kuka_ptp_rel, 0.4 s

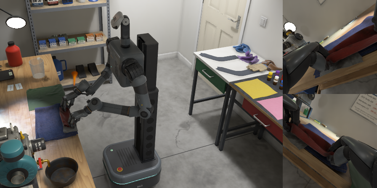R joints -8 32 -42 115 -24 -35 58, 484 -72 21, 35 23 -91, 90 19 40, 0, tips 16 45 121, 24 58 125, 6 57 124, -13 52 121. L joints -17 15 -39 112 -50 -50 66, 475 115 21, 41 3 -91, -90 -16 -41, 0, tips 15 -44 121, 24 -57 125, 6 -55 125, -13 -49 121. Torso joints 675. Base. Camera 637 1774 1366, -31 -77 -56, -93 36 2

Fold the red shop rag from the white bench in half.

R: PTP_REL {A1 -7.26, A2 -8.04, A3 4.63, A4 -2.05, A5 -15.80, A6 7.93, A7 4.05}
L: PTP_REL {A1 -2.01, A2 1.43, A3 0.36, A4 -1.05, A5 -11.55, A6 5.69, A7 8.74}
